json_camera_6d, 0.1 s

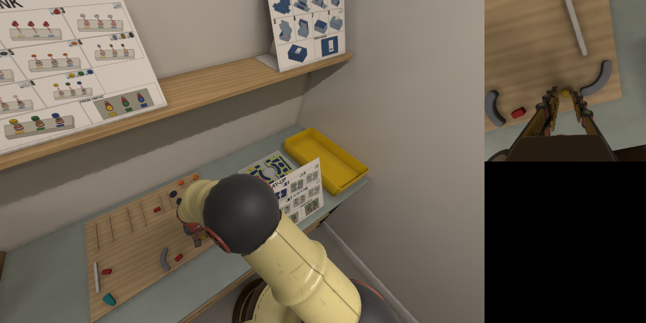R -189 351 823, -1 64 77, 94 -25 22, 29. Base. Camera 904, 0 -64 -77
{"arm": {"position": [-0.189, 0.351, 0.823], "rotation": [-0.334, -0.726, 0.601, 0.942, -0.252, 0.220], "gripper": 0.029}, "base": [0.000, 0.000, 0.000]}

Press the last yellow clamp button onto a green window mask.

{"arm": {"position": [-0.189, 0.357, 0.830], "rotation": [-0.335, -0.725, 0.602, 0.942, -0.252, 0.220], "gripper": 0.029}, "base": [0.000, 0.000, 0.000]}
